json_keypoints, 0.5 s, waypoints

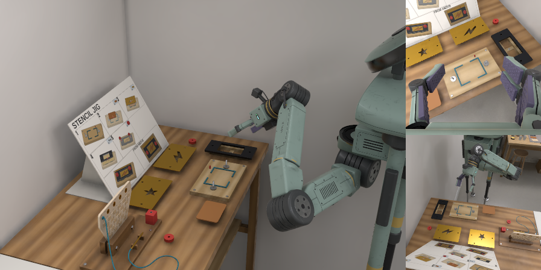R 595 45 211, 71 -10 -70, -24 -97 -10, 94. Base. Camera -104 1495 1048, 44 -76 -47, -86 -51 1
{"arm": {"points": [509.2, 57.1, 294.7, 608.2, 99.9, 217.2, 580.9, -10.2, 205.4]}, "base": [0.0, 0.0, 0.000]}

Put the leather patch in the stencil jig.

{"arm": {"points": [542.0, 148.8, 259.4, 630.5, 169.9, 162.6, 555.9, 85.9, 143.2]}, "base": [-0.2, -0.1, 0.000]}
